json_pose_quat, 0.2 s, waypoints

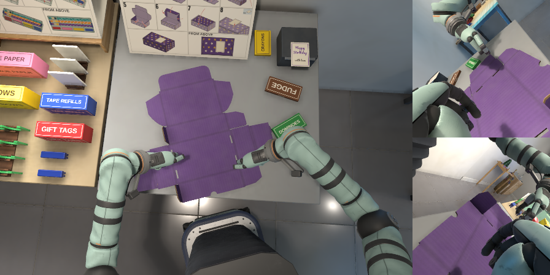R 405 -122 837, 1 15 -99, 2 99 15, 18, tips 13 18 90, 14 61 91, 5 36 62. L 466 100 860, 1 -13 -99, -10 99 -13, 18, tips 14 -18 91, 14 -61 92, 5 -37 63. Base. Camera 350 17 1745, 18 -4 -98, -24 -97 0
{"right": {"position": [0.405, -0.122, 0.837], "rotation": [0.002, 0.009, 0.997, 0.075], "gripper": 0.018, "thumb": [0.013, 0.018, 0.090], "index": [0.014, 0.061, 0.091], "middle": [0.005, 0.036, 0.062]}, "left": {"position": [0.466, 0.100, 0.860], "rotation": [0.000, -0.050, 0.996, -0.067], "gripper": 0.018, "thumb": [0.014, -0.018, 0.091], "index": [0.014, -0.061, 0.092], "middle": [0.005, -0.037, 0.063]}, "base": [0.000, 0.000, 0.000]}

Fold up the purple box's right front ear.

{"right": {"position": [0.379, -0.170, 0.819], "rotation": [-0.004, -0.001, 0.997, 0.083], "gripper": 0.017, "index": [0.014, 0.060, 0.092], "middle": [0.005, 0.037, 0.062]}, "left": {"position": [0.463, 0.036, 0.853], "rotation": [0.001, -0.063, 0.998, -0.021], "middle": [0.005, -0.037, 0.064]}, "base": [0.001, 0.001, -0.001]}
